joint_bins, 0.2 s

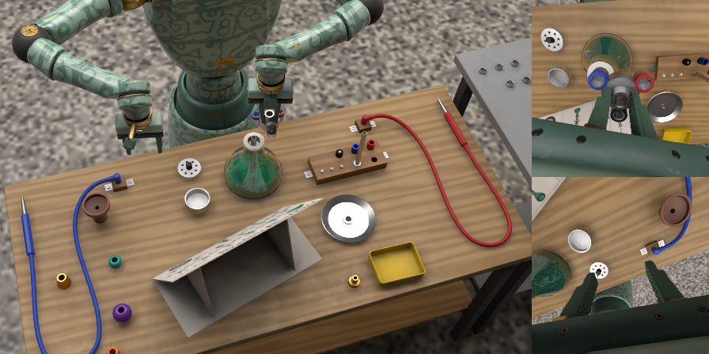R joints 112 61 -103 111 127 -104 95, 464 -301 254, 1 0 -100, -22 -98 0, 68. L joints 111 17 -96 95 134 -105 93, 472 32 283, 0 1 -100, 30 96 1, 25. Torso joints 289. Base. Camera 1534 -367 1719, -51 19 -84, 31 95 3

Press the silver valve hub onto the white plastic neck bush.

128 128 128 128 128 128 128 157 131 104 126 96 135 127 137 35 128 128 128 128
